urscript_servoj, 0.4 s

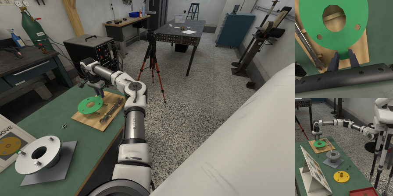R joints 41 93 -90 60 -87 92 -99, 886 -122 70, 0 0 -100, 88 47 0, 29. Torso joints 679. Base. Camera 237 -49 575, 59 -43 -68, -59 -81 0
servoj([0.7156, 1.6292, -1.5662, 1.0545, -1.5217, 1.6025, -1.7223])
rq_move(188)
set_torso([0.679])
set_base([0.000, 0.000, 0.0000])

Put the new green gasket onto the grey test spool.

servoj([0.8443, 1.6816, -1.4913, 1.4603, -1.4641, 1.6610, -1.1971])
rq_move(252)
set_torso([0.678])
set_base([0.000, 0.000, 0.0004])
